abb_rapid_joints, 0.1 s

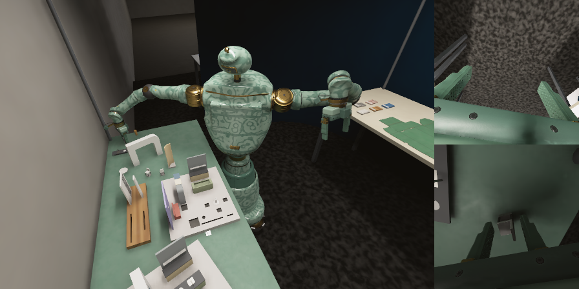R joints 91 103 -131 47 -71 69 -52, 91 -796 29, 0 0 -100, -57 -82 0, 44. L joints 64 97 -19 125 164 -150 130, 313 453 367, 20 16 -97, -60 80 0, 110. Torso joints 324. Base. Camera 1137 137 908, -76 -19 -62, -21 98 -5
T_ROB_R: MoveAbsJ [90.8,103.2,-130.8,46.6,-71.0,69.3,-52.2], vmax, fine, tool0;
T_ROB_R: g_MoveTo 44.1;
T_ROB_L: MoveAbsJ [64.4,96.6,-18.7,125.4,163.6,-149.9,129.8], vmax, fine, tool0;
T_ROB_L: g_MoveTo 110.0;
Set_torso [324.4];
Set_base [0.0,0.0,0.0];

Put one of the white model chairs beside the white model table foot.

T_ROB_R: MoveAbsJ [90.7,103.2,-130.7,46.6,-71.1,69.3,-52.2], vmax, fine, tool0;
T_ROB_R: g_MoveTo 4.1;
Set_base [-0.1,-0.1,0.0];
